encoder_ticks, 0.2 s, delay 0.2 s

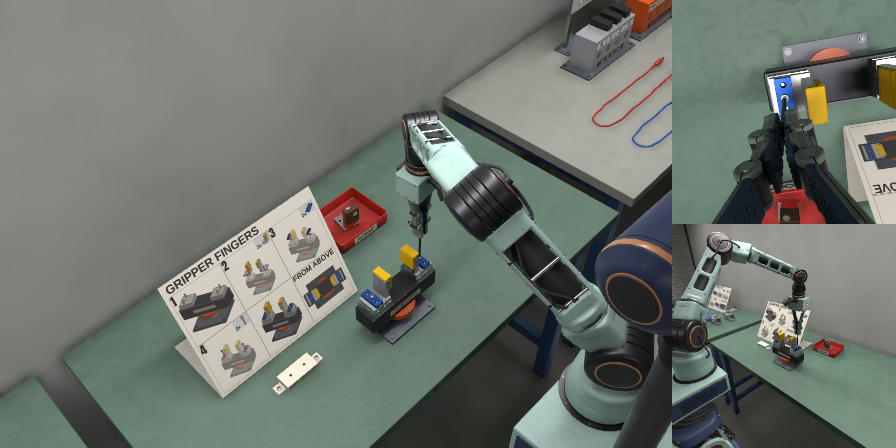R joints -30 42 -56 93 36 67 139, 538 -73 239, -2 0 -100, -10 100 0, 4. Torso joints 428. Base. Camera -176 749 1426, 53 -43 -73, -68 -73 -6
1709,2521,1413,3108,2460,2807,3633,4,428,0,0,2048

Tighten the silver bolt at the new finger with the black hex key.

1764,2460,1517,3108,2366,2777,3166,0,427,0,0,2048
